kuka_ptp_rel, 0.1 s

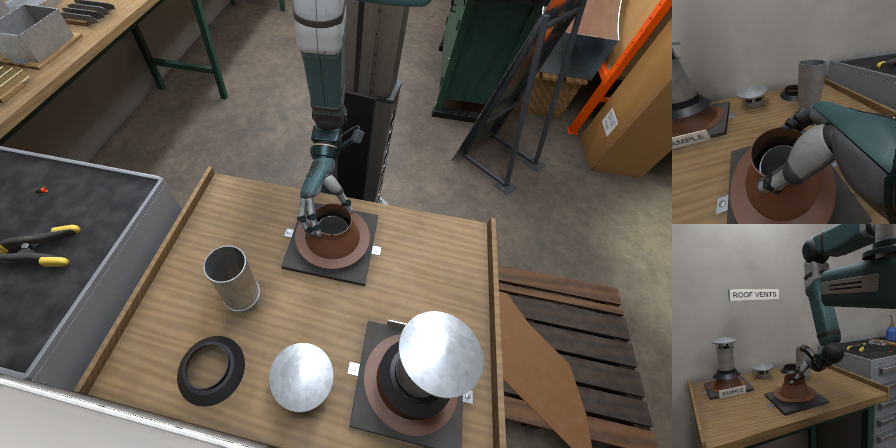R joints -12 84 115 -74 58, 489 131 97, 35 60 -72, 87 -50 1, 81, tips 14 0 125, 22 94 126, 4 97 125. Torso joints 965. Base. Camera 906 288 729, -53 -19 -82, -35 94 1

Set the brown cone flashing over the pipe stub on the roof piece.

PTP_REL {A1 -0.01, A2 0.78, A3 -0.94, A4 0.16, A5 0.00}
GRIP(66.1)
